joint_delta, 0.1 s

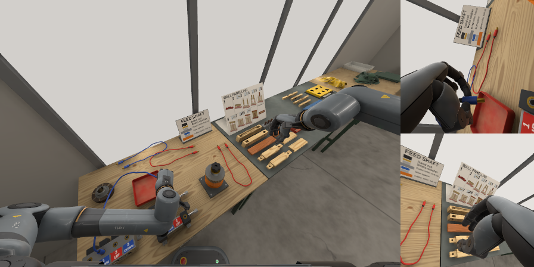R joints 14 102 -14 117 -100 52 -145, 503 -308 351, 0 0 -100, 100 0 0, 27, tips 17 25 124, 25 68 124, 6 69 125, -15 69 121. L joints 27 54 -87 124 -21 -96 80, 412 180 130, 20 50 -84, -98 8 -19, 2, tips 13 -30 108, 24 -52 110, 6 -45 63, -14 -43 56. Torso joints 791. Base. Camera 131 0 748, 70 0 -71, 0 -100 0

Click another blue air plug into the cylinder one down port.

R500500500500499500501500t500500499i500500500m500500500r500500500 L504539411508374506457498t506483492i499517487m500500500r500500500 B500500500
